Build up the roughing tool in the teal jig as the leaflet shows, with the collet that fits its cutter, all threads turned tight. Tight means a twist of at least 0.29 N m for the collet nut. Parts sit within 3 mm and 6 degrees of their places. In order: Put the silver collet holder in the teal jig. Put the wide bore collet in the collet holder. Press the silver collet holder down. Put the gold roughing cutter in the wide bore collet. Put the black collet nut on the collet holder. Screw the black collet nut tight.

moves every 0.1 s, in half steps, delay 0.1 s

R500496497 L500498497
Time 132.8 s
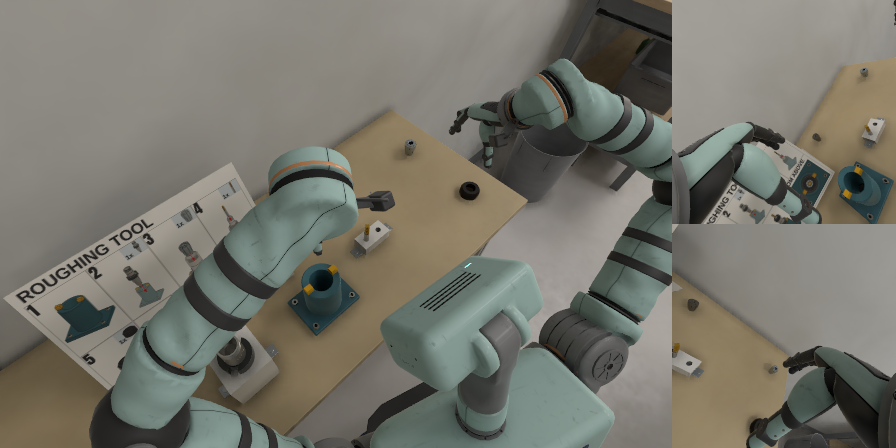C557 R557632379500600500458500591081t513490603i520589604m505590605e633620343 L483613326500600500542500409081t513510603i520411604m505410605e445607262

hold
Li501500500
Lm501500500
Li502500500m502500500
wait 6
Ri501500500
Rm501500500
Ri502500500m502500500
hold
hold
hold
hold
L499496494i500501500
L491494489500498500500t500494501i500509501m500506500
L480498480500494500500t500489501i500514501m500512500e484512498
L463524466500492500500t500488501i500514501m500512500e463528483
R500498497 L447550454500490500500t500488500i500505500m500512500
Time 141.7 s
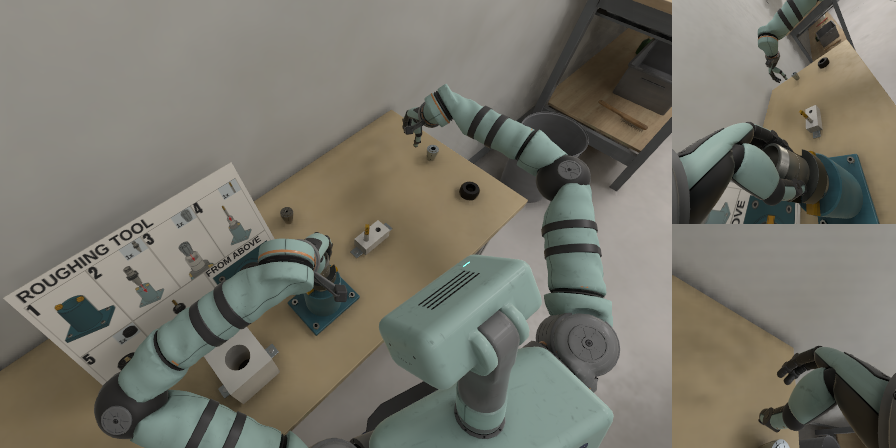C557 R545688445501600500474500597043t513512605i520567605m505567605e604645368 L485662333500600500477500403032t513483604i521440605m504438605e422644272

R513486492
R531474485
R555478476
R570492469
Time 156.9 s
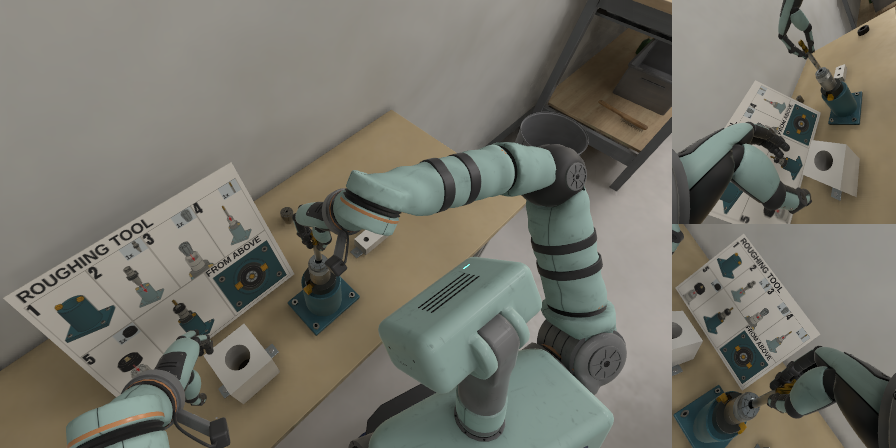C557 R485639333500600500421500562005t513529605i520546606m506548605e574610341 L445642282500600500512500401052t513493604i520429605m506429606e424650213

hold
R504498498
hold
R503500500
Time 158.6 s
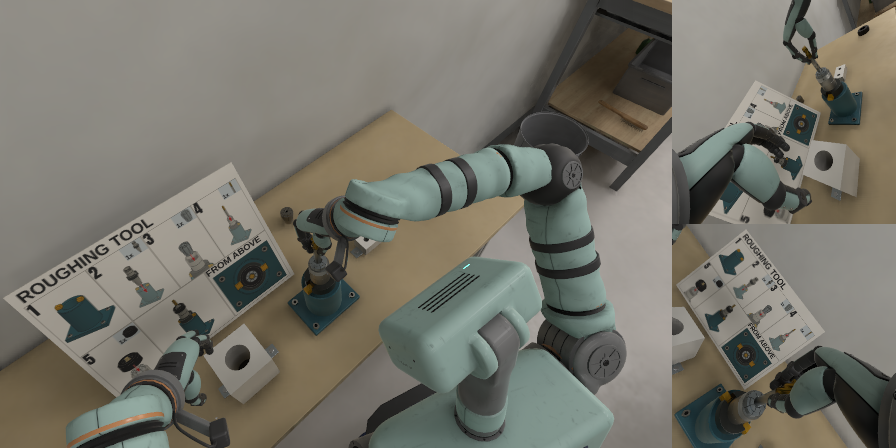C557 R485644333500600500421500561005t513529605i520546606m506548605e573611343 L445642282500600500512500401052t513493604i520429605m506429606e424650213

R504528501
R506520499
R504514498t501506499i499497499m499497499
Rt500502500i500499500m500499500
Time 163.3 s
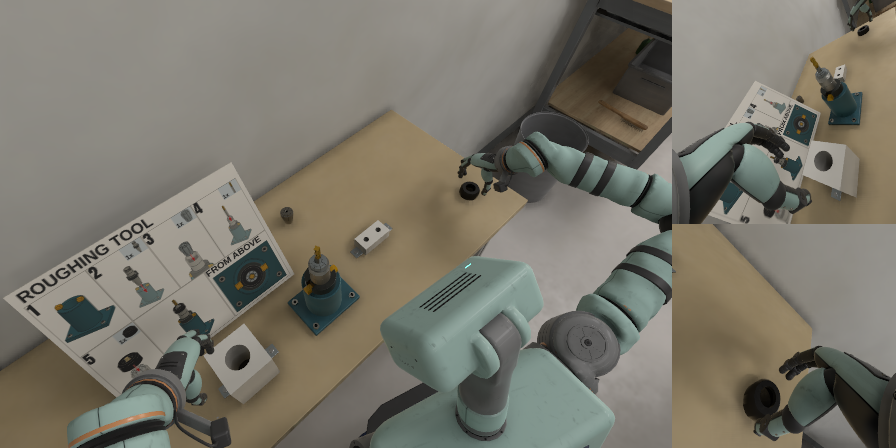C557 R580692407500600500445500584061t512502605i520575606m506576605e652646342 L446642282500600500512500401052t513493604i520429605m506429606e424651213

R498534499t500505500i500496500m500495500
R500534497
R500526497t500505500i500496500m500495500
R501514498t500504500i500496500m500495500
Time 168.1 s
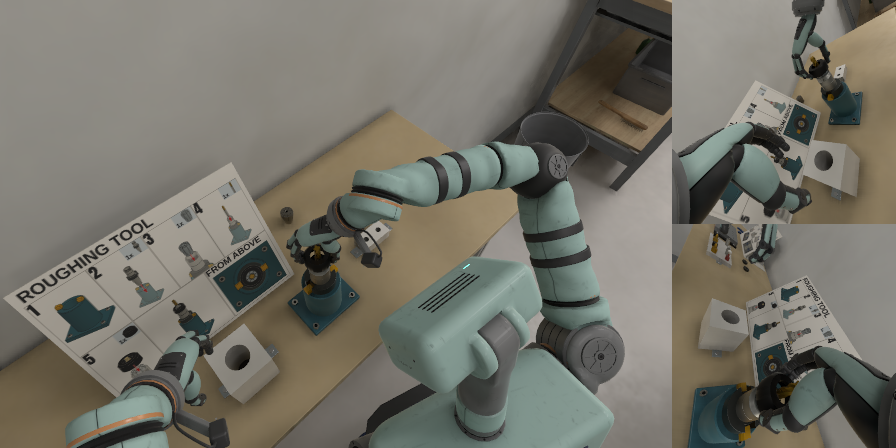C557 R484652333500600500401500511044t513510604i520566605m505567605e577622354 L445642282500600500512500401052t513493604i520429605m506429606e424650213

hold
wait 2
R506496499
hold
hold
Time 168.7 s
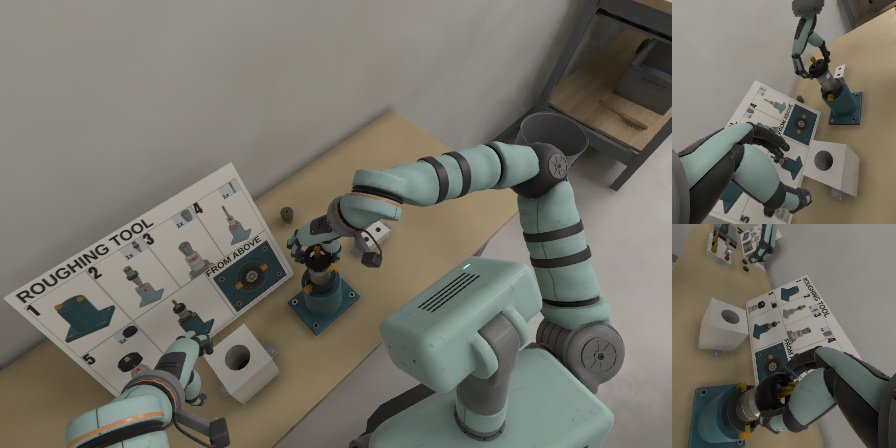C557 R485652333500600500401500512044t513510604i520566605m505567605e577622354 L445642282500600500512500401052t513493604i520429605m506429606e424650213

hold
R502502497
R502506497
R502508497
R502508497
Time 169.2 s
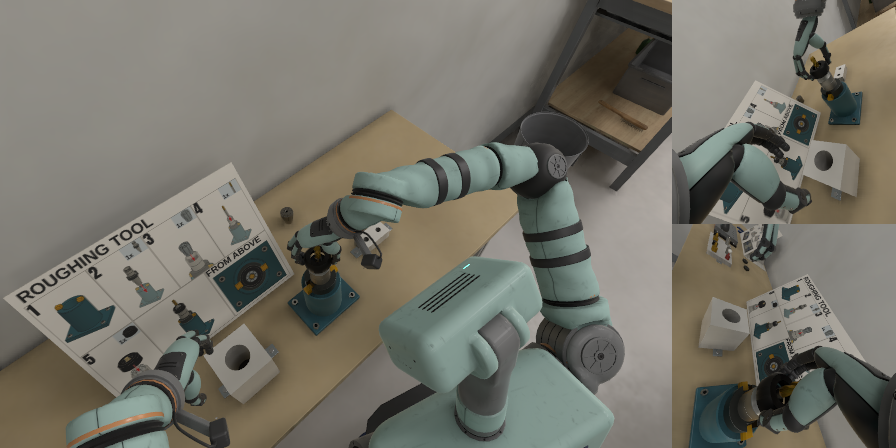C557 R484654333500600500401500512044t513510604i520566605m505567605e577622354 L445642282500600500512500401052t513493604i520429605m506429606e424650213

R504506498
R504504498
hold
hold
hold
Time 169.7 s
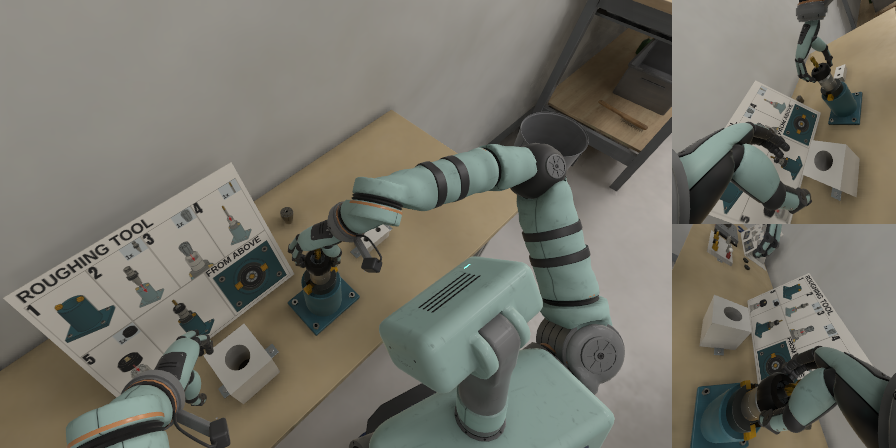C557 R485656333500600500401500512044t512510604i520566605m505567605e577623355 L445642282500600500512500401052t513493604i520429605m506429606e424650213

Re493518510
Rt501513499i500495500m499494499e486536519
Re481546523
R503500500500508500500
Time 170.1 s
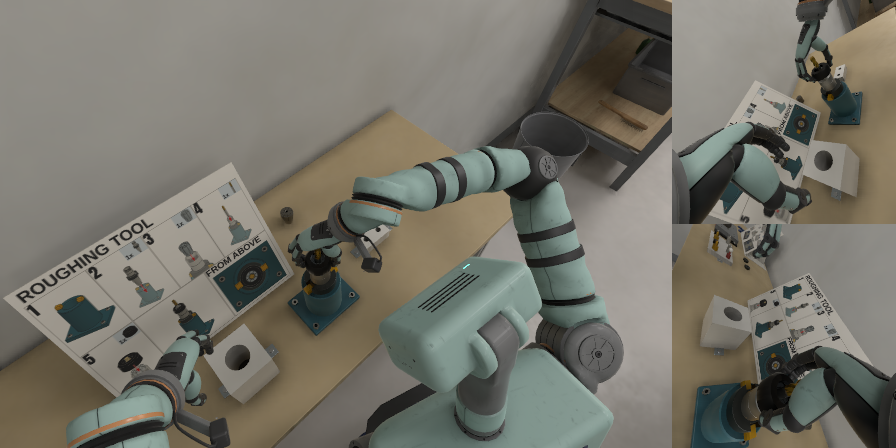C557 R485656333500600500401500512044t512510604i520566605m505567605e576626357 L445642282500600500512500401052t513493604i520429605m506429606e424651213

R503500500500520500500e490506500
R503498500500542500500
R502500501500566500500
R502500501500582500500
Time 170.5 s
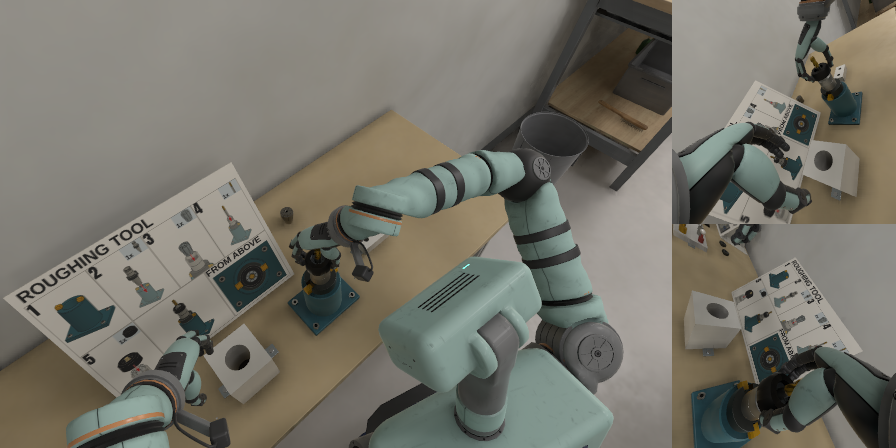C557 R485656333500600500406500534044t512510604i520566605m505567605e573627357 L445642282500600500512500401052t513493604i520429605m506429606e424651213

R502500501500590500500
R502500501500594500500
R503500500501596498500
R504500501503596500500
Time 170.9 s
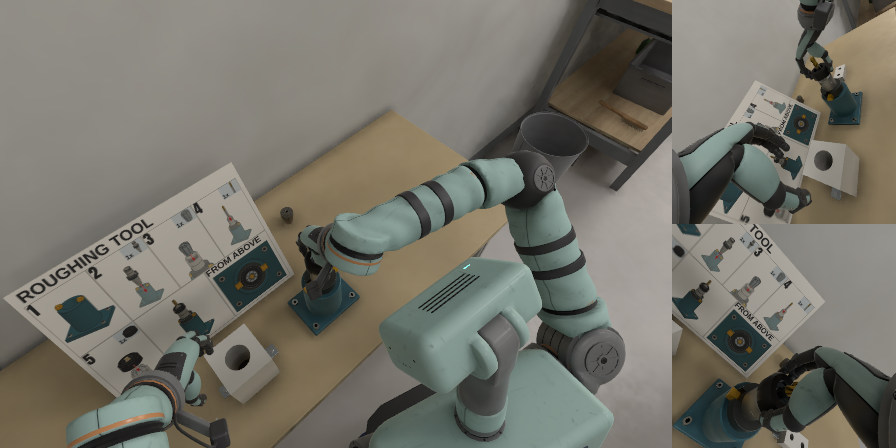C557 R484656333500600499441501581044t512510604i520566605m505567605e567617345 L445642282500600500512500401052t513493604i520429605m506429606e424651213

R504500501503596500500e438488435
R504500501503590500500
R504500501500582500500
R506500499500560500500e458514467
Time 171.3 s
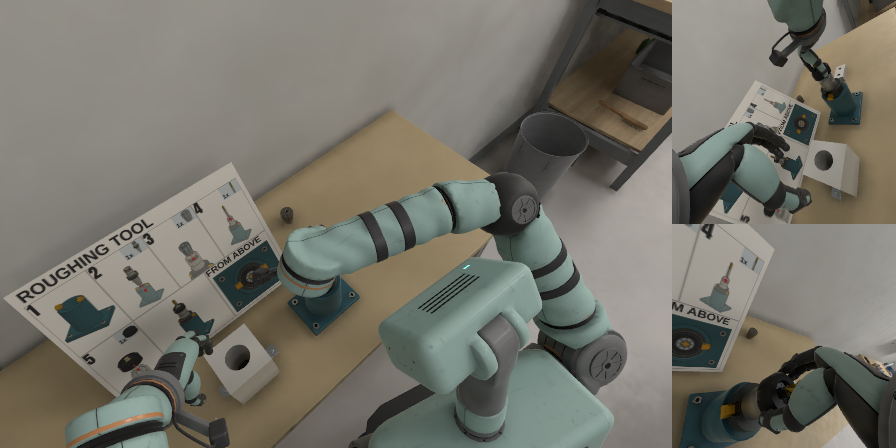C557 R484656334500600500516500599044t512510604i520566606m505567605e555612331 L445642282500600500512500401052t513493604i520429605m506429606e424650213

R504500498501528498500e474524498
Re484526515
R504500498500502500500t501509499i499496499m500495499
R504500498500510500500t500503500i500499500m500498500
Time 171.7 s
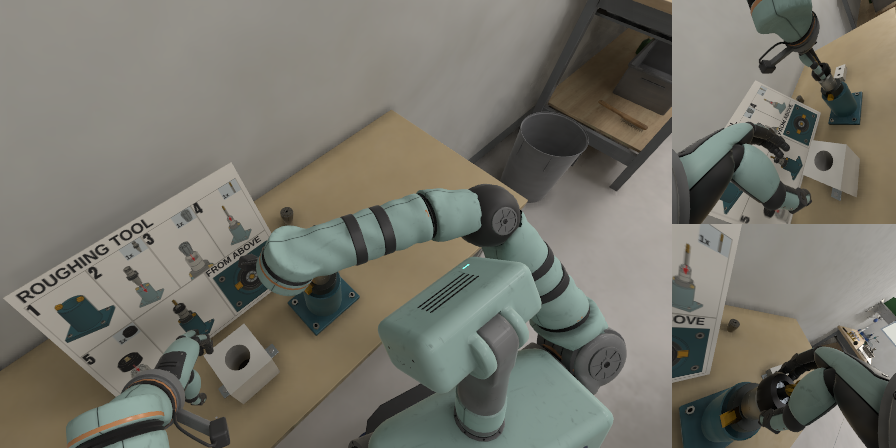C557 R485656334500600500535500594044t512510605i520566606m505567605e549615328 L445642282500600500512500401052t513493604i520429605m506429606e424650213

R504500498500518500500t500499500i500501500m500501500
R503500500500512500500t500499500i500501500m500502500
Rt500498500i500502500m500502500
Rt500498500i500502500m500502500
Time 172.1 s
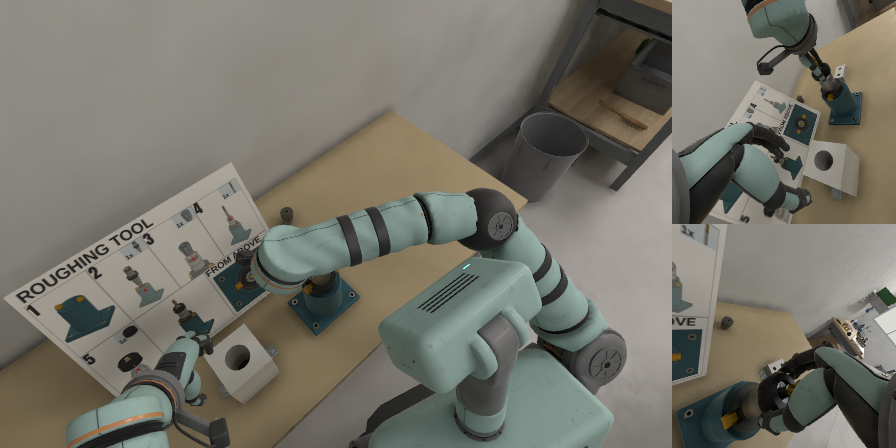C557 R485656334500600500543500590047t512509604i521567605m505569605e548616327 L445642282500600500512500401052t513493604i520429605m506429606e424650213

Rt500496500i500504500m500504500
R504496498t500499500i500502500m500501500
R504482498500496500500t500495500i500507500m500505500
R503462500500488500500t501497500
R503438500502478501500 L509484504
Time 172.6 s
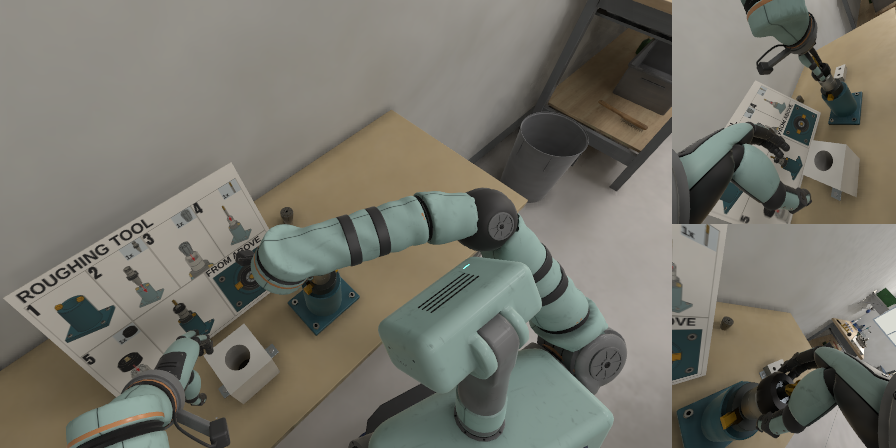C557 R485655334501600500542500591054t512505605i521571606m505572605e548615326 L445642282500600500512500401052t513493604i520429605m506429606e424650213

R504422498502472501500i499501500m501502500 L517470515500498500500m500499499
R512418504500470500500e521478491 L533472536500496500500t500503500i500497500m500496499
R522426511500472500500 L550482561500494500500m500496500
R546456526499472502500 L561490576500494500500
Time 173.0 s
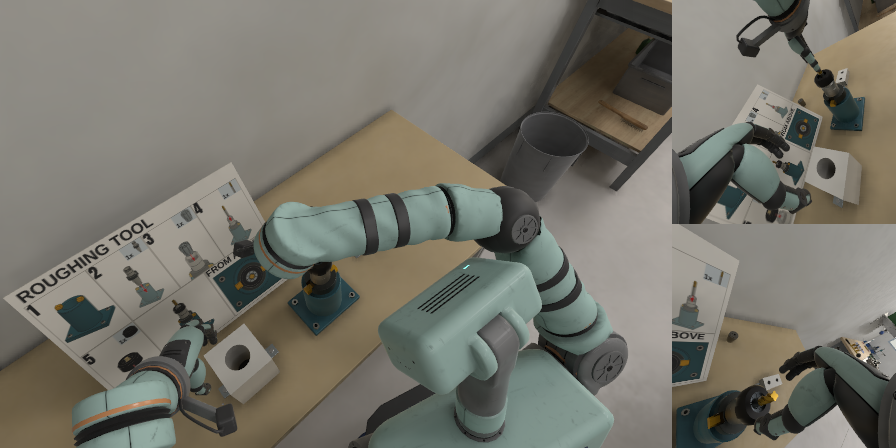C557 R485640334500600500523500597060t513503605i520576606m505576605e553609323 L449638286500600500513500401053t513493604i520428605m506428605e424646219

R575488540499470502500 L566490580502494501500e506456581
R592506550500470500500 L569490582502494501500
R596512552500470500500 L569492582500496500500
R594512551500470500500 L566490580501496498500
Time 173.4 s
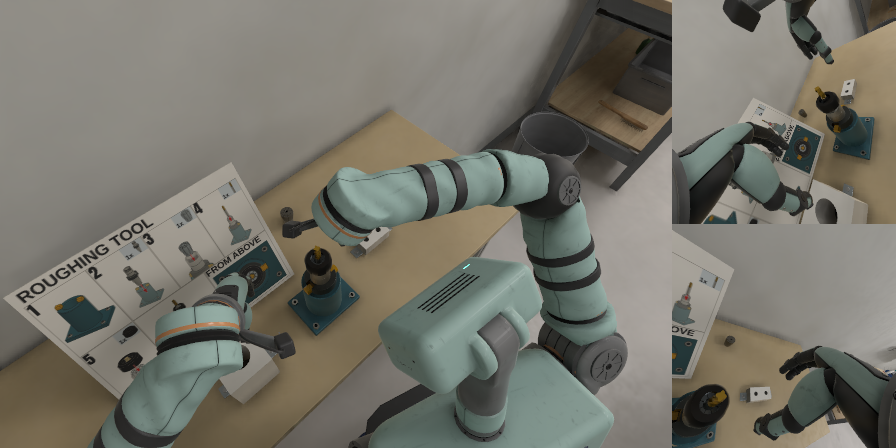C557 R499635342500600500501500600060t513503605i520576606m506576605e571607336 L462636304500600499518499402058t513496604i520426605m506425605e425635237

R592510550500472500500e605536564 L564490579503496500500
R594512551500472497500e604542554 L564490579503494500500
R594512551500472497500e605546542 L566492580502494501500
R581508544498476499500 L553498563502494501500
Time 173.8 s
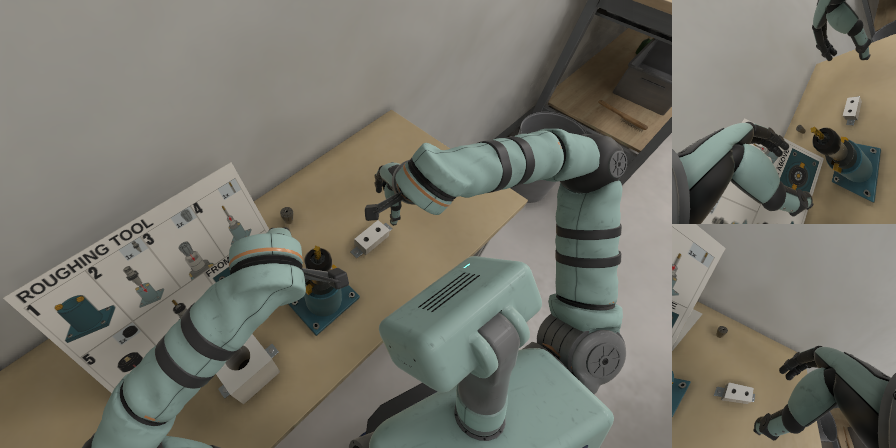C557 R517638352499600500481499598060t513503605i520576606m506576605e595614350 L474635319500600499521499402058t513496604i520426605m506425605e433627256

R564508534498480499500 L535512538503494500500e523488529
R553506526500484497500 L522518521503492500500e527466487
R545504523501486498500 L511526513503490500500e530454465
R542502521500486500500 L504544505503486500500
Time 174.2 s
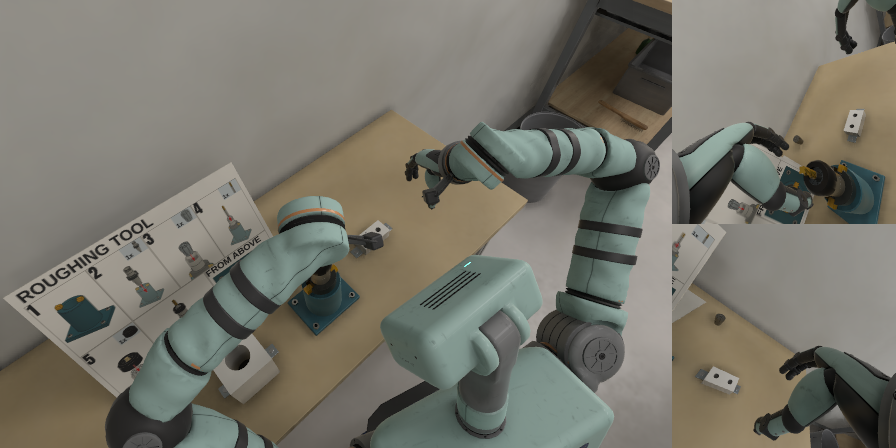C557 R535641362500600500462500593060t513503605i520576606m506576605e613622354 L485638333500600499527499404058t513496604i520426605m506425605e441621262

R531502515500490500500 L500558500503482500500t500493500i500505500m500505500
R515500511 L498556499500482500500
R502498501 L497546498500486500500t500493500i500505500m500505500
L498534496500490500500t500495500i500505500m500505500
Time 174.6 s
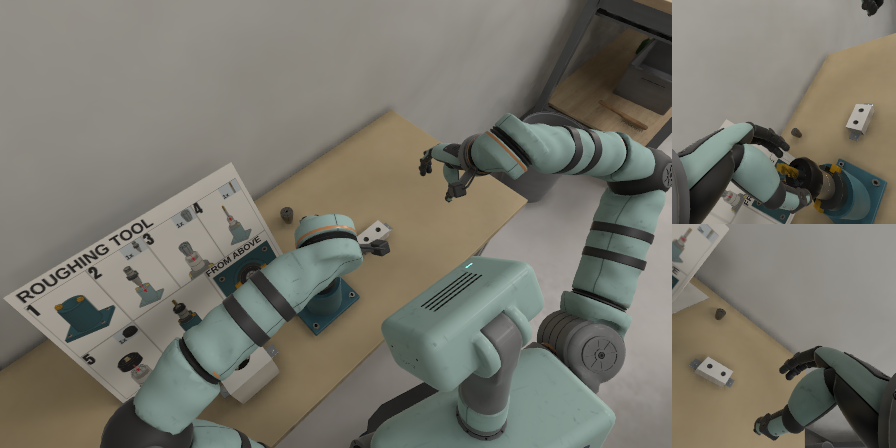C557 R542642366500600500455500590060t513503605i520576606m506576605e621626354 L486649334500600500538500408050t513491604i520429605m506428605e442618259

L501522496500492500500t500496500i500505500m500505500
Lt500500501i500505500m500505500
Lt500497500i500502500m500502499
Lt501492500i499503500m500503499
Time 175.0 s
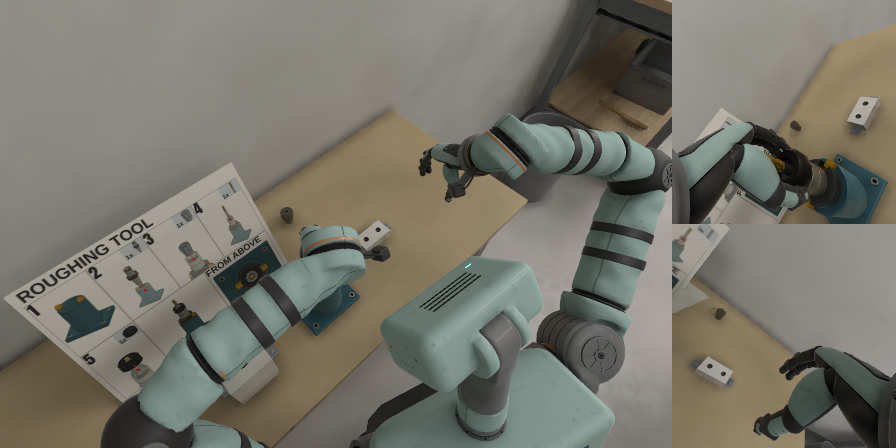C557 R541642366500600500456500590060t513503605i520576606m506576605e621626354 L485655333500600500544500410046t513491604i520433605m506432606e442618259

Lt501486499i499504500m500504499
hold
Li499506499m500506499
hold
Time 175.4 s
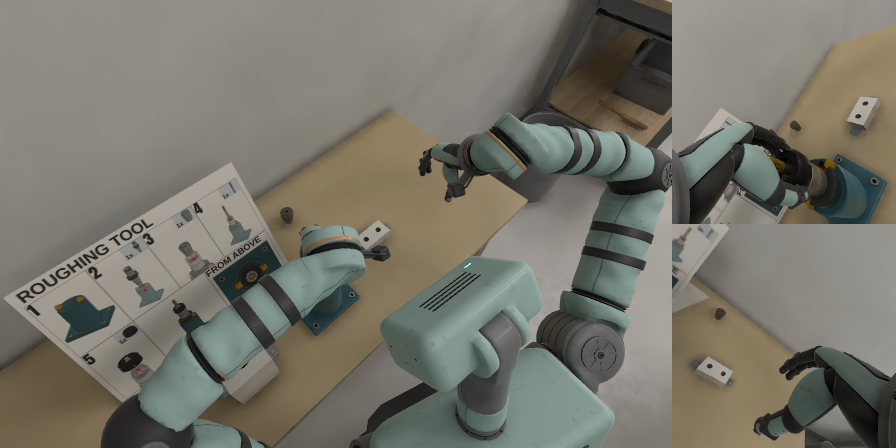C557 R541642366500600500456500590060t513503605i520576606m506576605e621626354 L485655334500600500544500410044t513490605i520433605m505432605e442618259

Lt501488498
L498498499
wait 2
L501498498500516500500
L501498498500536500500e470530500
L500498497500562500500
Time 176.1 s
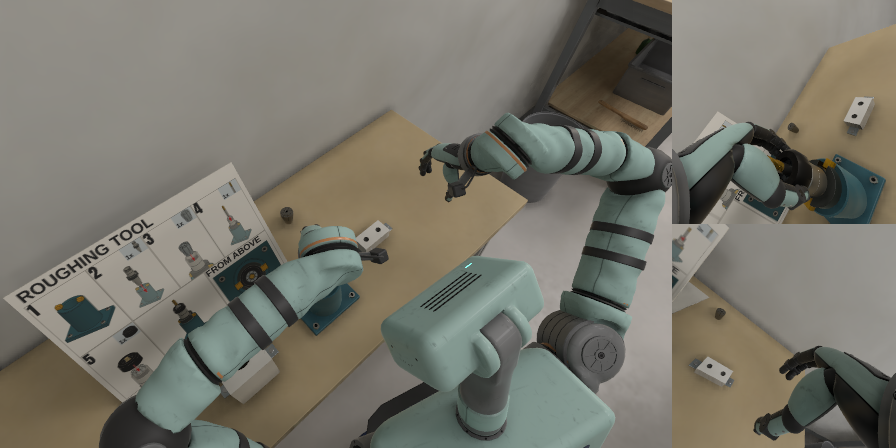C557 R541642366500600500456500590060t513503605i520576606m506576605e621626354 L485655334500600500539500408044t513490604i520434605m505433605e441619259

L498500499500584500500
R500496497 L501498498500598500500e455554494
L501498498498606499500
L500500500500608497500t498487499i500505500
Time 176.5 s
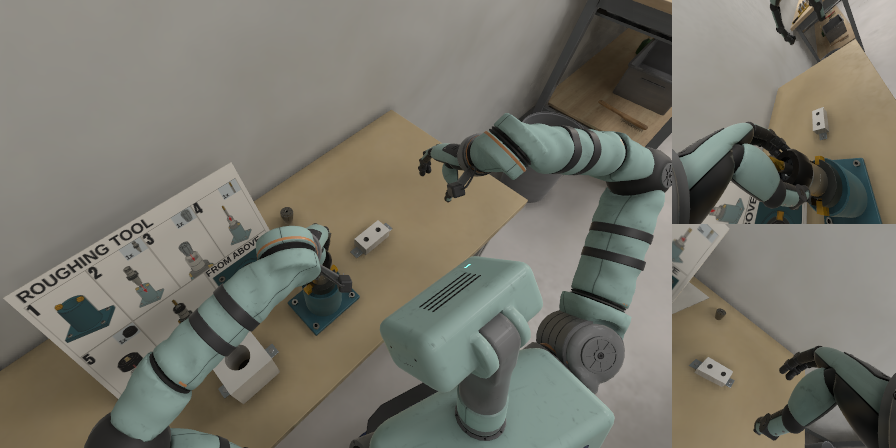C557 R541642366500600500456500590060t513503605i520576606m506576605e621626354 L485655333499600499472499404044t514490604i520434605m505433605e432629258

L500498500501606498500e487542538
L500498500500598500500
L502500501498584499500t498490499i500504500m500503500e507530555
L503500500498560499500t499497500i500502500m500501500e507536555
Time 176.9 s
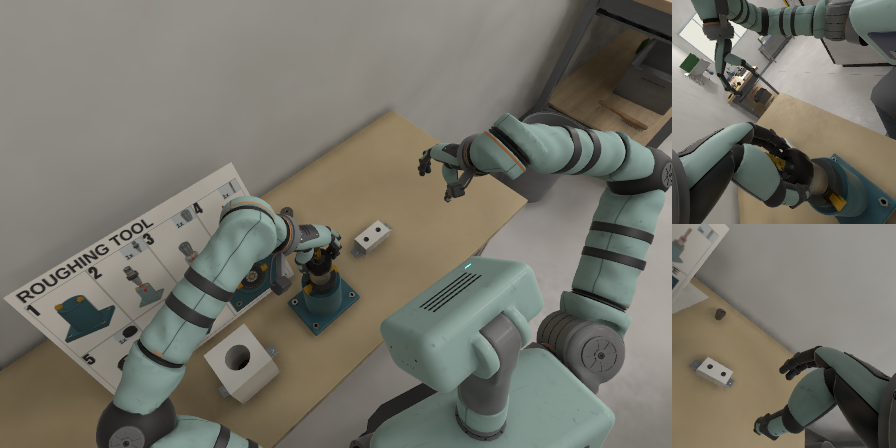C557 R541642366500600500456500590060t513503605i520576606m506576605e621625354 L485655333499600500413500450044t514490605i520433605m505433605e429637264

L501500498500528500500t500501500i499500500m500499500
L501500498500498500500t500502500i499499500m500499500
L502498497500476500500t500502500i499498500m500498500
L502498497500450500500t500502500i500497500m500497500e495474462
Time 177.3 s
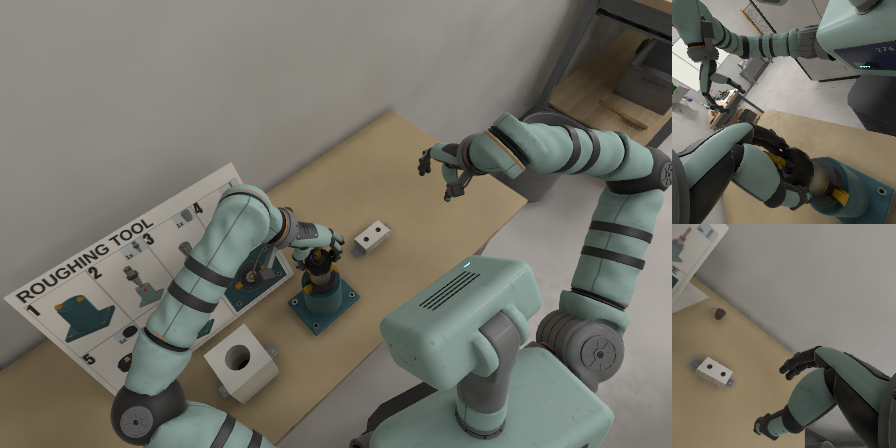C557 R541642366500600500456500590060t513503605i520576606m506576605e621625354 L485656334500600500407500462047t514492605i520432606m505432605e430641270

L501496496500426500500t500503500i500496500m500496500
L501496496500406500500
L501498498500394500500t498497500i500503500m500503500e508468466
L503496500503390500500t498495500m500505500
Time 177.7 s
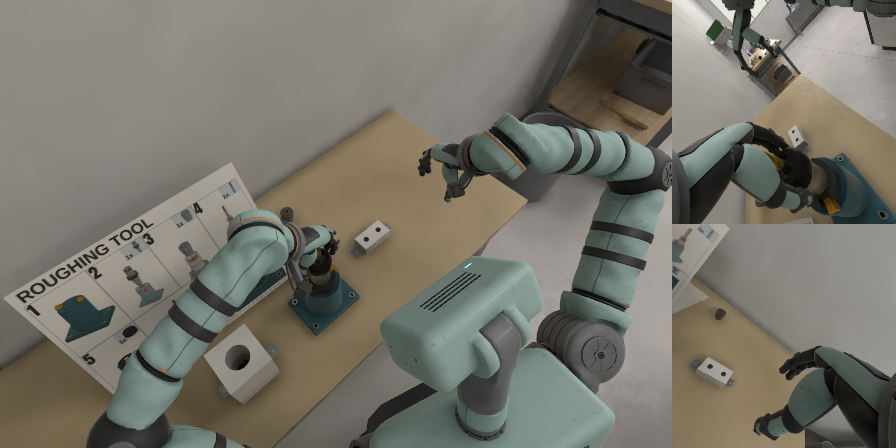C557 R541642366500600500456500590060t513503605i520576606m506576605e621625354 L485656333500600499445499416054t514495605i520428606m505429605e429634260

L503496500503392500500t499495500i500504500m500505500
L501494498502396501500t499500500i500505500m500505500e543448512
L502494497502404501500t500501500i500505500m500501500
L502496497502428501500t501498500i500501500m500501500e542464523
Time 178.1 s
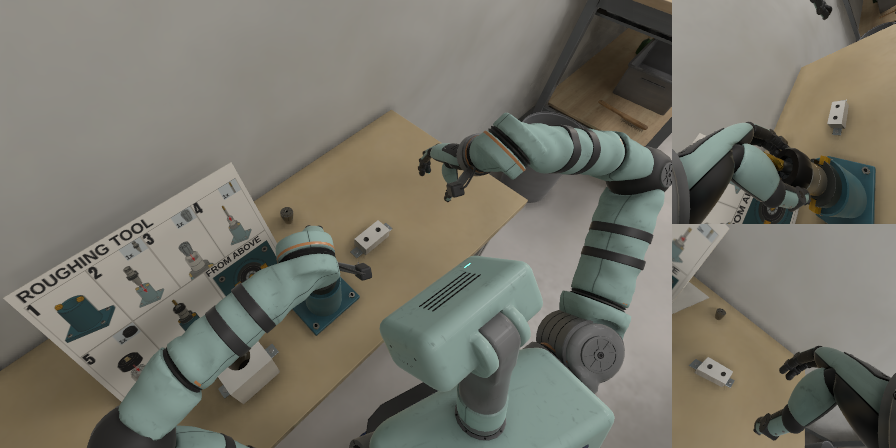C557 R541642366500600500456500590060t513503605i520576606m506576605e621625354 L485656334501600500521500402046t512492605i520433606m505433606e436624258

L500496497502462501500t501493499i500502499m500504499e518492523
L498496496502500501500t501488499i499504499m500506498
L498496496500530500500t501488499i499505499m500506498
L498496496499562502500t500487499i499506500m500507499e462540495
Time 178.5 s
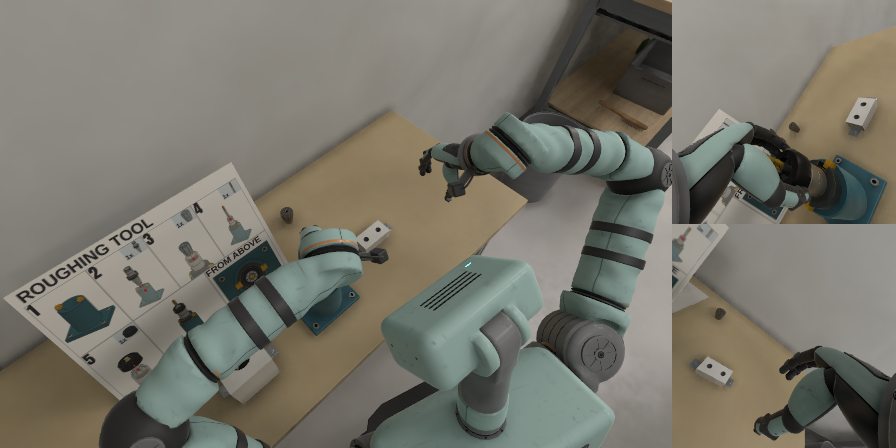C557 R541642366500600500456500590060t513503605i520576606m506576605e621626354 L485656334500600501539501408044t513490604i520434605m505433605e440621261

L500496497499586502500
L500498497500600500500t498488499
L500498497501608498500i499507499e465554504
L498498499500610500500
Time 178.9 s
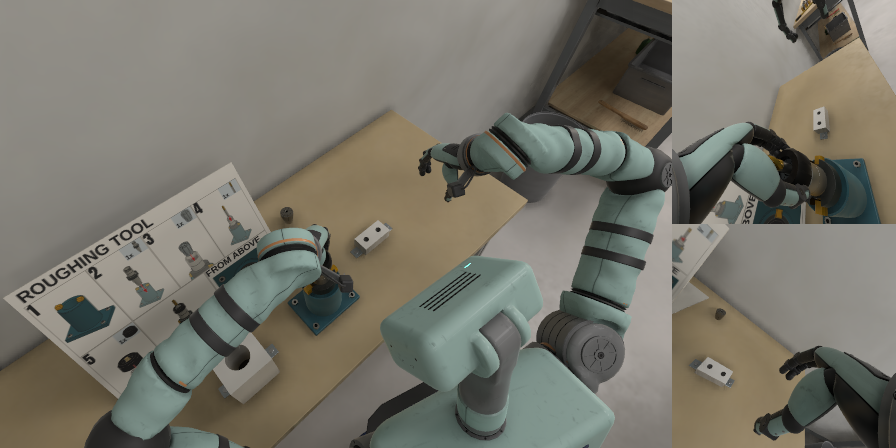C557 R541642366500600500456500590060t513503605i520576606m506576605e621625354 L485656333500600500474500403044t514490605i520434606m505433605e432630258

L498498499500610500500
L498498499501602498500e505518538
L500498500501586498500t498491499i500505499m500506499e509522549
L500496500500562500500t499497500i500502500m500502500e509534559
